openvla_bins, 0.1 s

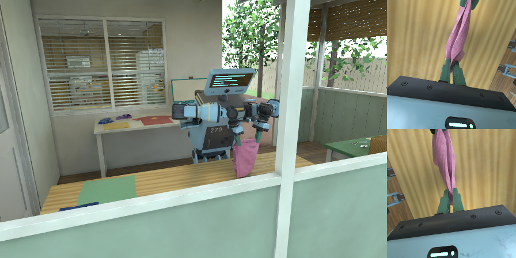R 278 90 1581, 25 91 34, 34 24 -91, 8. L 402 73 1618, -22 96 17, -34 -24 91, 8. Base. Camera 1547, -2 -96 -26

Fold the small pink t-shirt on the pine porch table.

128 128 128 128 128 128 18 128 128 128 128 128 128 17 128 123 128
